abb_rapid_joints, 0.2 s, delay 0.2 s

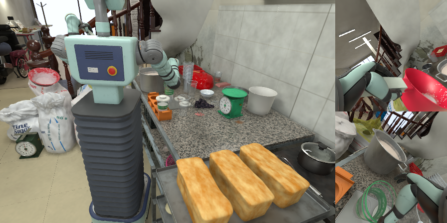R joints 31 25 -2 78 52 -82 20, 579 -305 192, 0 0 -100, 99 16 0, 81, tips 12 -24 96, 18 102 96, 3 103 97. L joints 51 21 24 113 68 -127 52, 540 306 549, 47 -19 -86, -88 -6 -47, 27, tips 13 -18 104, 17 -57 106, 4 -58 105. Torso joints 372. Base. Camera -989 -380 731, 88 5 -47, 7 -100 3
T_ROB_R: MoveAbsJ [31.2,25.4,-2.3,77.7,52.2,-82.0,20.4], vmax, fine, tool0;
T_ROB_R: g_MoveTo 80.6;
T_ROB_R: Set_thumb [12.5,-23.8,96.0];
T_ROB_R: Set_index [18.1,102.2,96.0];
T_ROB_R: Set_middle [3.1,102.6,97.2];
T_ROB_L: MoveAbsJ [51.0,21.0,24.4,113.4,68.2,-126.6,51.9], vmax, fine, tool0;
T_ROB_L: g_MoveTo 26.7;
T_ROB_L: Set_thumb [13.4,-18.3,104.3];
T_ROB_L: Set_index [17.4,-57.3,105.7];
T_ROB_L: Set_middle [4.3,-57.9,105.4];
Set_torso [371.9];
Set_base [0.0,0.0,0.0];

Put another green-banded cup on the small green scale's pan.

T_ROB_R: MoveAbsJ [30.5,24.7,-3.3,73.8,50.1,-76.2,17.1], vmax, fine, tool0;
T_ROB_R: Set_thumb [12.2,-24.0,95.2];
T_ROB_R: Set_index [18.1,102.2,95.5];
T_ROB_R: Set_middle [3.1,102.6,97.0];
T_ROB_L: MoveAbsJ [51.0,21.0,24.4,113.5,68.2,-126.6,52.0], vmax, fine, tool0;
T_ROB_L: g_MoveTo 11.6;
T_ROB_L: Set_thumb [13.4,-37.3,99.3];
T_ROB_L: Set_index [17.0,-44.4,101.9];
T_ROB_L: Set_middle [3.3,-51.9,102.4];
Set_base [0.0,0.1,0.0];
